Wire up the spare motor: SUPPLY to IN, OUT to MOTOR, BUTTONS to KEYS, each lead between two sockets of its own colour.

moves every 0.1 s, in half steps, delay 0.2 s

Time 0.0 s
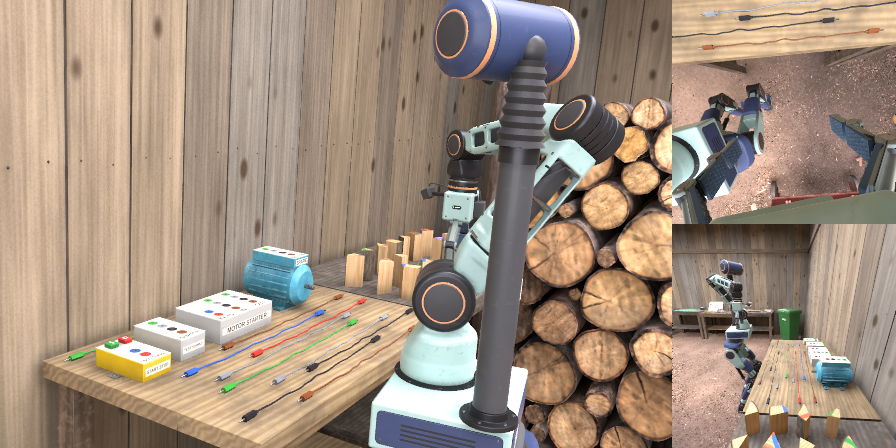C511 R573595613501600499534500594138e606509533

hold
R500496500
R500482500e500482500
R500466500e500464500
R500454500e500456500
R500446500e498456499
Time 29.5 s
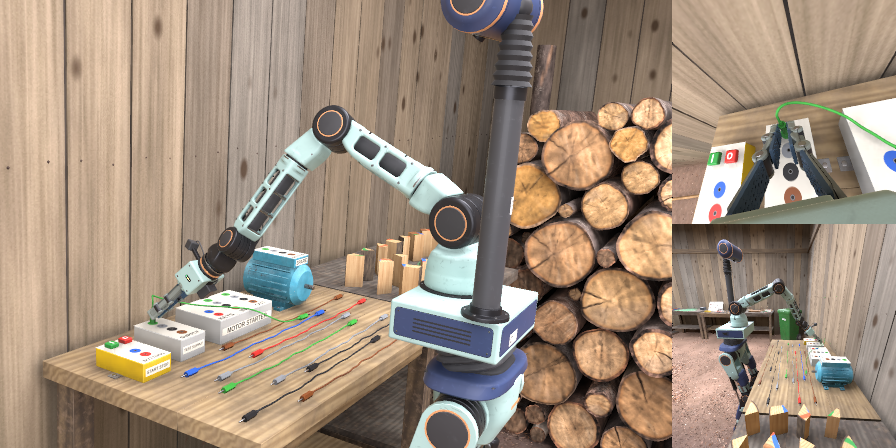C511 R402641651432570522539509592013e502522641

R502514499e499500498
R502502499497500495510
R502500499
hold
hold
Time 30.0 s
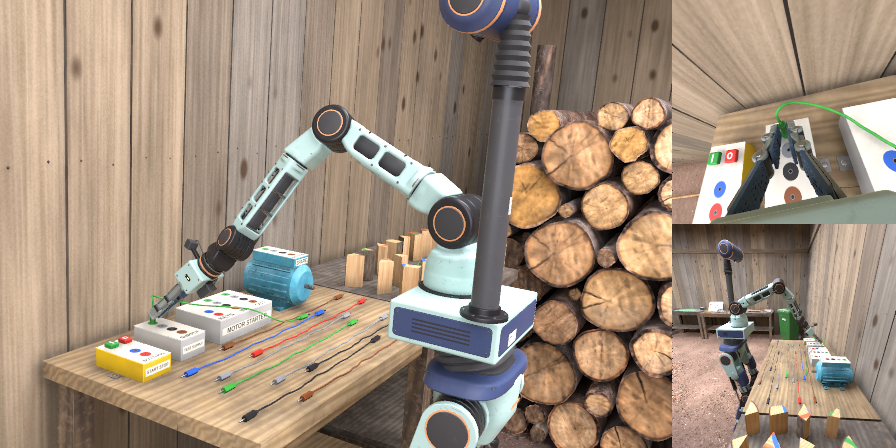C511 R403641651433571522539509591014e503521642

R503494500499500498503
R523476494
R546458489499500496500
R567454501494498485500
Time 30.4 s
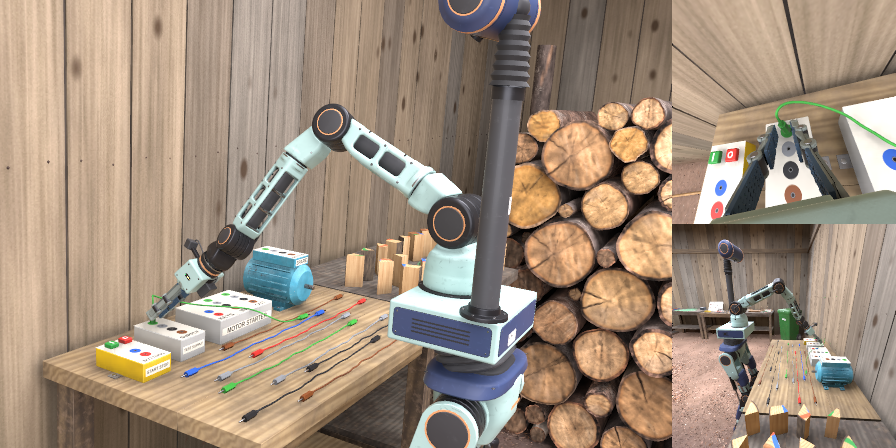C511 R403640651433572521539510591026e503520641

R579464517486498473500
R575478532484492467500
R567490543484486467500
R557498545488480469500
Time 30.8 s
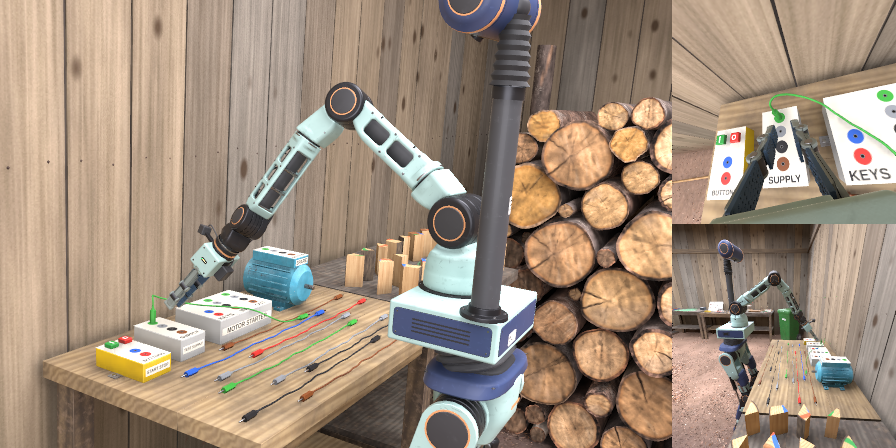C511 R414632650439577518539510591026e510506635

R553504546492476471500
R549504544495472472500
R547506542495472472500
R547506542497472472500
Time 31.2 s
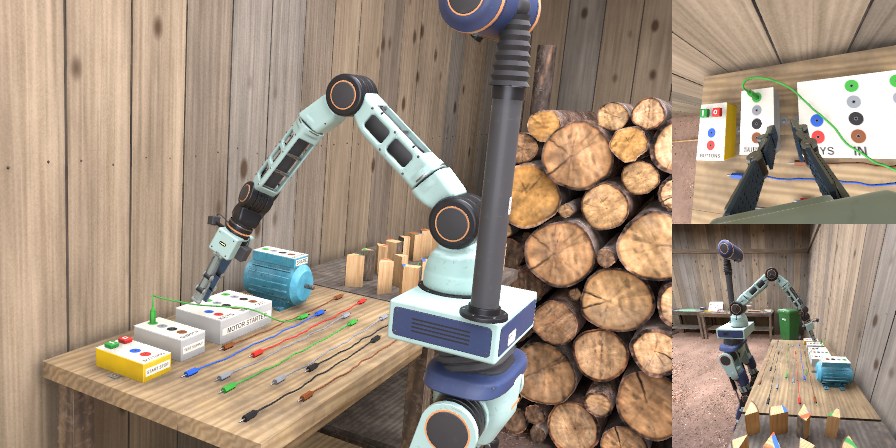C511 R429630661459591502529511595026e510502629

R549504544499472474500
R550504543500472473500
R549506544502472472500
R545506542503472473500
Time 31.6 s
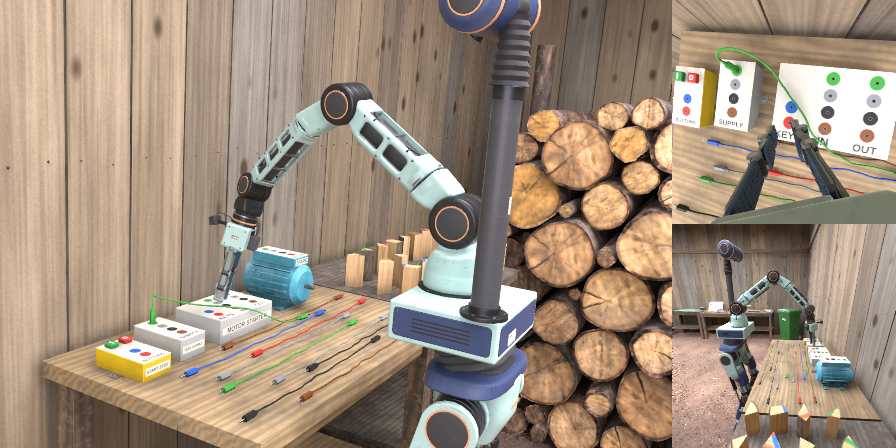C511 R440631670479598493510510599026e508507633

R546504541504472475500
R547504542507472475500
R547504542507472475500
R547504542509472474500e479528495
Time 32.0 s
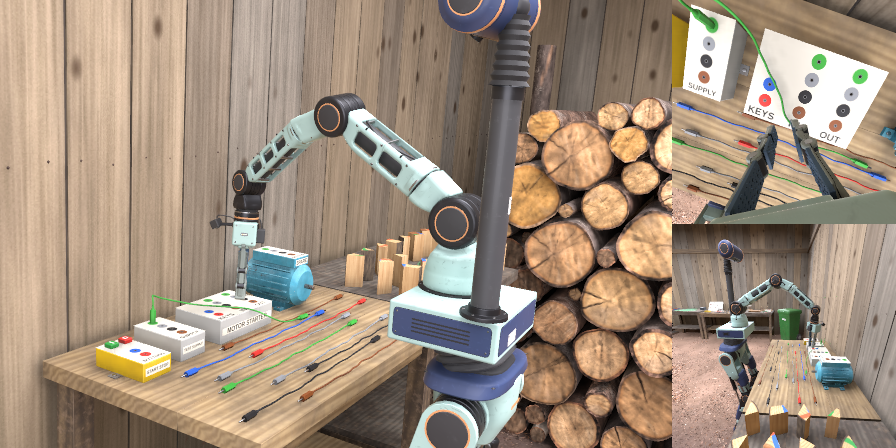C511 R449632678498600492493508599026e504514636

R545504542510472476500
R544504540513472476500
R546504543513472476500
R545504542514472478500
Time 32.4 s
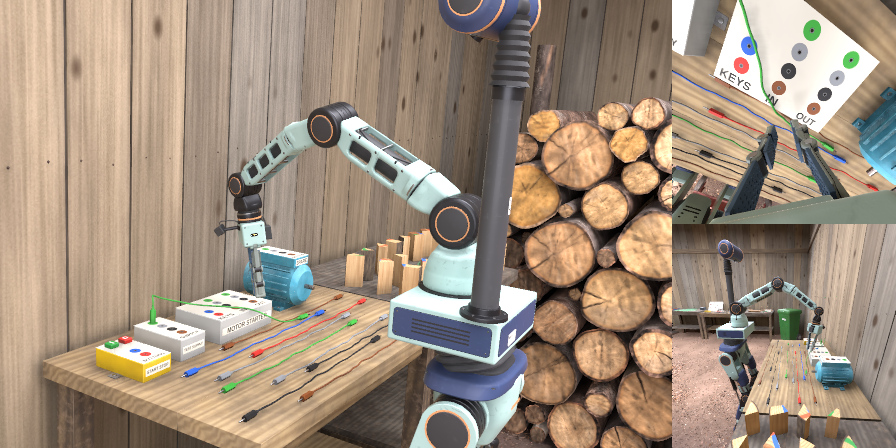C511 R460632689520598500471506595026e501519636

R545504542515472480500
R545504542516470478500
R546504543516470478500
R544506540518472480500
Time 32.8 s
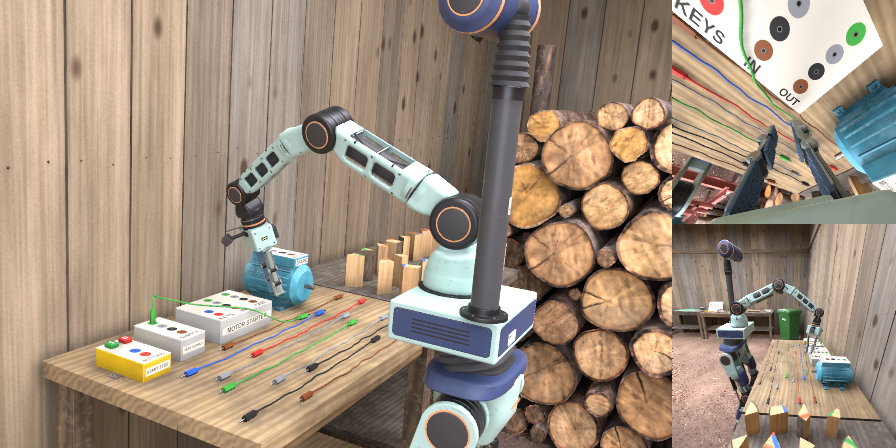C511 R470633698535593515452504587026e498522634

R542508541519472482500
R540518538520472483500
R537528535521472485500
R530540528521474485500
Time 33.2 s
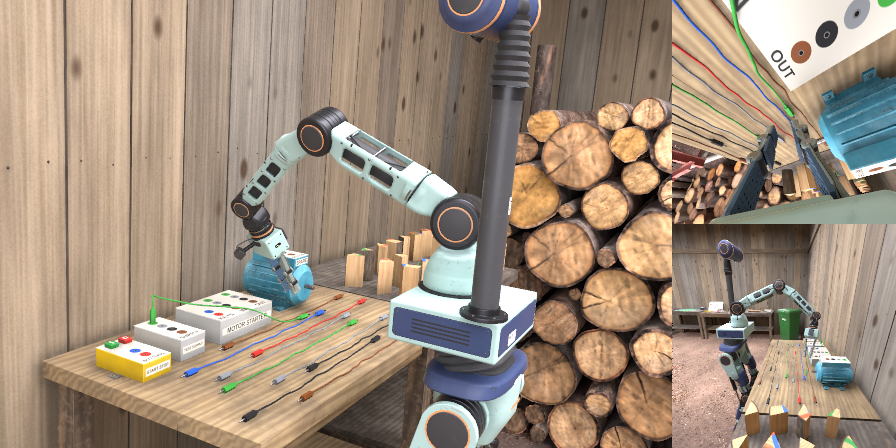C511 R480634707543583535434502575026e495523629

R521550522520478486500
R511556512513484491500
R505556504509490496500
R501546502
